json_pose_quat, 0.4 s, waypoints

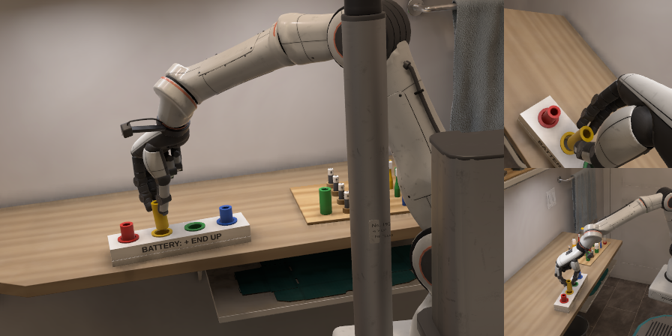R 508 501 110, 0 -1 -100, 87 50 -1, 19, tips 21 45 176, 34 85 179, 9 85 177, -15 61 79, -31 59 72. Camera -914 320 639, 95 -2 -31, -4 -100 -8
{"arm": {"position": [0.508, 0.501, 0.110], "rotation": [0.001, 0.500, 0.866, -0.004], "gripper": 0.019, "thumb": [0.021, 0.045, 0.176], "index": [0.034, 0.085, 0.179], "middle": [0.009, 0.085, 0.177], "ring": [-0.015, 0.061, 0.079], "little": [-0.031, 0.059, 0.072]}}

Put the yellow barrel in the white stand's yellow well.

{"arm": {"position": [0.508, 0.500, 0.107], "rotation": [0.001, 0.500, 0.866, -0.003], "gripper": 0.004, "thumb": [0.024, 0.057, 0.173], "index": [0.032, 0.077, 0.176], "middle": [0.009, 0.081, 0.176], "little": [-0.030, 0.059, 0.072]}}
